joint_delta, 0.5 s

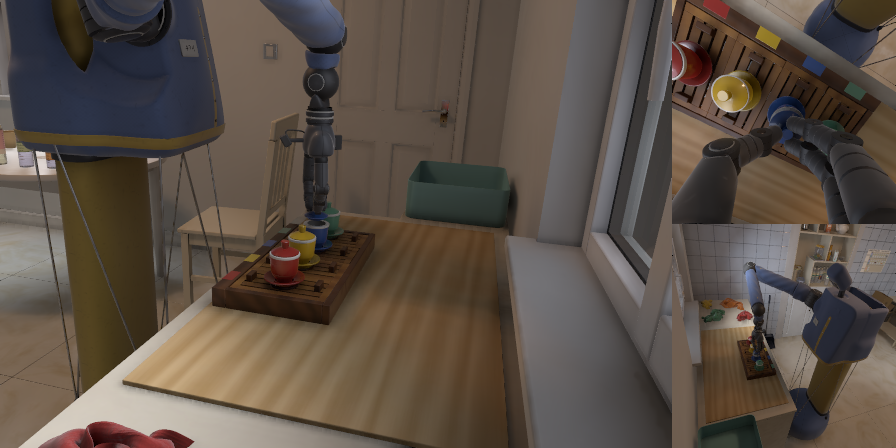R joints 106 47 -117 136 -72 -3 65, 529 -224 162, 0 0 -100, -35 94 0, 3, tips 0 -13 177, 15 12 179, -15 11 178. Torso joints 756. Base. Camera 761 -1348 475, -16 94 -30, 98 18 4

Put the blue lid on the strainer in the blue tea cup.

R485497497490504492493497t500504499i500496499m500497499 B500500500
